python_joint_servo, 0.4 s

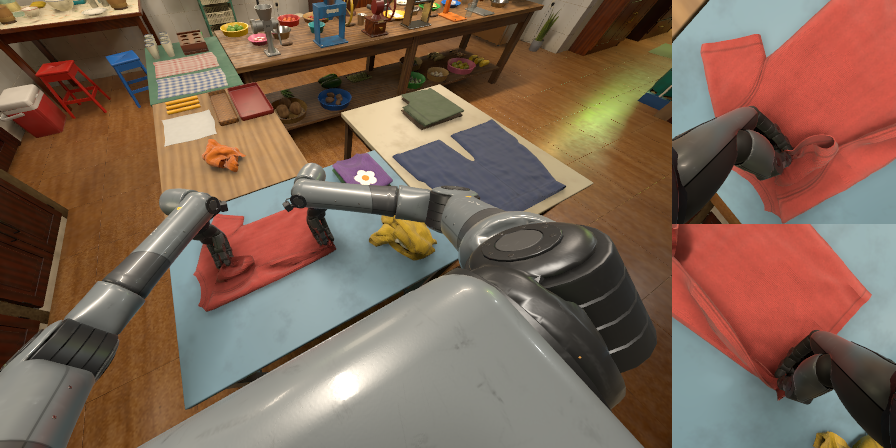R joints 35 41 -54 93 63 -93 46, 448 -161 42, -78 -5 -62, 62 3 -78, 0, tips 16 47 120, 24 56 124, 6 57 125, -13 51 121. L joints 45 27 -51 68 61 -93 40, 524 135 41, -78 0 -62, -62 1 78, 0, tips 16 -45 121, 24 -56 125, 6 -56 124, -13 -50 121. Torso joints 706. Base. Camera 113 -32 688, 49 -25 -83, -46 -89 0
right.servo_j([0.613, 0.710, -0.942, 1.619, 1.097, -1.629, 0.808])
right.gripper.move(0.000)
right.move_thumb(0.016, 0.047, 0.120)
right.move_index(0.024, 0.056, 0.124)
right.move_middle(0.006, 0.057, 0.125)
right.move_ring(-0.013, 0.051, 0.121)
left.servo_j([0.779, 0.470, -0.896, 1.189, 1.068, -1.629, 0.690])
left.gripper.move(0.000)
left.move_thumb(0.016, -0.045, 0.121)
left.move_index(0.024, -0.056, 0.125)
left.move_middle(0.006, -0.056, 0.124)
left.move_ring(-0.013, -0.050, 0.121)
torso.move(0.706)
base.move(0.000, 0.000, 0.000)

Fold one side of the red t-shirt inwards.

right.servo_j([0.606, 0.714, -0.943, 1.622, 1.087, -1.614, 0.805])
right.move_thumb(0.021, 0.069, 0.109)
right.move_index(0.023, 0.039, 0.116)
right.move_middle(0.006, 0.046, 0.119)
left.servo_j([0.781, 0.473, -0.902, 1.186, 1.017, -1.555, 0.687])
left.move_thumb(0.021, -0.070, 0.108)
left.move_index(0.022, -0.037, 0.116)
left.move_middle(0.006, -0.047, 0.120)
